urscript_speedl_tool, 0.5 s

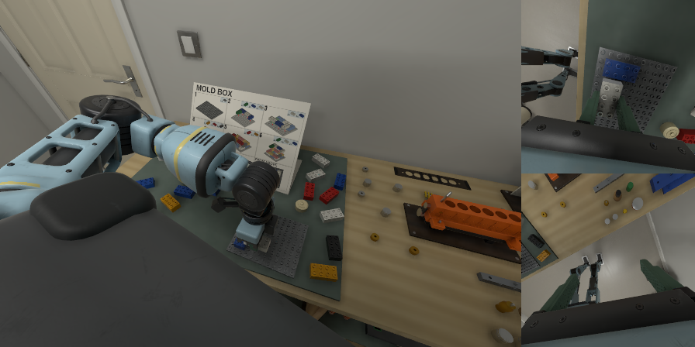R 445 233 -3, 0 100 0, 84 0 -54, 110. L -9 495 255, -1 100 1, 38 0 93, 30. Base. Head 33 45. Camera 565, 0 71 71, 100 0 0

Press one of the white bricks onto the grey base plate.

speedl(in_tool([0.000, 0.000, 0.000, 0.00, 0.00, 0.00]), a=5) # right
rq_move(0) # right
speedl(in_tool([-0.003, -0.002, 0.021, 0.01, 0.02, 0.00]), a=5) # left
rq_move(255) # left
set_base([0.000, 0.000, 0.000])
set_head([0.00, 0.00])
